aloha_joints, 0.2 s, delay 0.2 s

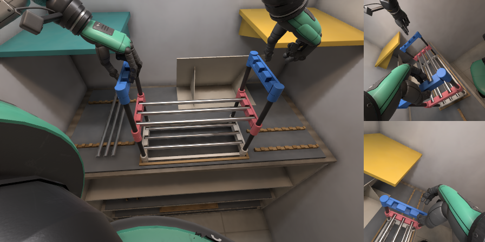R joints 110 10 -97 80 -109 105 -49, 539 -14 418, 24 10 -97, 46 -89 2, 34, tips 15 22 125, 24 71 125, 6 71 125, -10 40 66, -21 39 59. L joints -40 78 58 118 113 -78 -40, 350 341 368, 4 -1 -100, -50 86 -2, 18, tips 15 -30 124, 24 -63 125, 6 -63 126, -10 -43 56, -22 -41 51. Torso joints 427. Base. Head 26 49. Camera 72 34 624, 59 29 -75, 44 -90 0
[-0.705, 1.361, 1.010, 2.062, 1.973, -1.363, -0.699, 0.19, 0.015, -0.030, 0.124, 0.024, -0.063, 0.125, 0.006, -0.063, 0.126, -0.010, -0.043, 0.056, -0.022, -0.041, 0.051, 1.920, 0.179, -1.690, 1.400, -1.895, 1.830, -0.857, 0.36, 0.015, 0.022, 0.125, 0.024, 0.071, 0.125, 0.006, 0.071, 0.125, -0.010, 0.040, 0.066, -0.021, 0.039, 0.059, 0.427, 0.000, 0.000, 0.000, 0.451, 0.849]

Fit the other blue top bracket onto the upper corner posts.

[-0.715, 1.343, 0.986, 2.074, 1.952, -1.341, -0.714, 0.03, 0.017, -0.047, 0.118, 0.023, -0.055, 0.123, 0.005, -0.055, 0.121, -0.010, -0.042, 0.056, -0.021, -0.041, 0.051, 1.920, 0.179, -1.690, 1.401, -1.895, 1.830, -0.857, 0.36, 0.015, 0.022, 0.125, 0.024, 0.071, 0.125, 0.006, 0.071, 0.126, -0.010, 0.040, 0.065, -0.021, 0.039, 0.059, 0.427, 0.000, 0.000, 0.000, 0.451, 0.849]
